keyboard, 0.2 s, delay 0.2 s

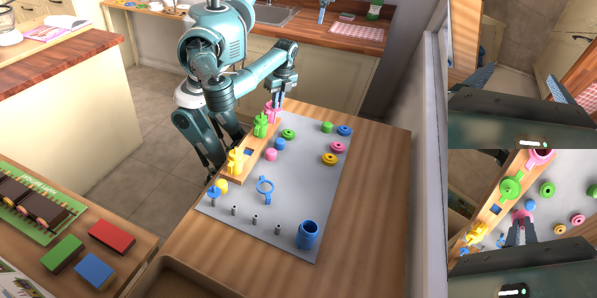R 201 579 876, 0 100 -1, 89 1 46, 11. L 484 450 1458, 0 100 0, 32 0 95, 110. Base. Camera 791, 0 68 74, 100 0 0

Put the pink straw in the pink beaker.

R> d3 r3 w48 q3 x3
